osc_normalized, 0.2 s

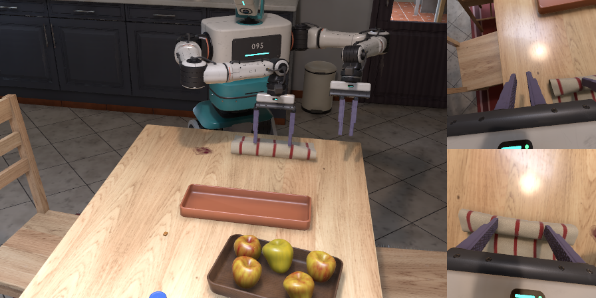R 412 -52 63, 22 -13 -97, -53 -85 -1, 110. L 567 139 135, 38 -24 -90, -53 -85 0, 24. Base. Camera 1801 -792 867, -82 33 -47, 37 93 1

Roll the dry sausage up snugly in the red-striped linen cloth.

[-0.107, 0.067, -0.011, 0.045, 0.069, 0.000, -0.72, 0.000, 0.000, 0.000, 0.000, 0.000, 0.000, 0.63, 0.000, 0.000, 0.000]
